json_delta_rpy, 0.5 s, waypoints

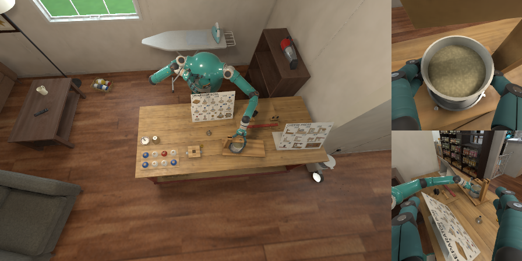R 359 25 1320, 20 93 -29, 98 -21 1, 126, tips 0 -75 146, 12 74 147, -12 74 147. L 640 465 949, 80 -5 -60, -6 -100 0, 93, tips 0 56 146, 12 -53 147, -12 -54 147. Base. Camera 1238 203 2351, -41 -9 -91, -24 97 1

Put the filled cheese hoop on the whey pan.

{"right": {"position": {"x": -0.4, "y": 0.2, "z": 0.4}}, "left": {"position": {"x": -0.9, "y": -0.1, "z": -0.1}, "rotation": {"roll": 0.1, "pitch": 0.0, "yaw": 0.1}, "grip": 0.80, "thumb": {"thumb_x": 0.0, "thumb_y": 5.0, "thumb_z": -0.3}, "index": {"index_x": 0.0, "index_y": -4.7, "index_z": 0.3}, "middle": {"middle_x": 0.0, "middle_y": -4.7, "middle_z": 0.3}}, "base": {"forward": 0.0, "left": 0.1, "turn_left": 0.0}}
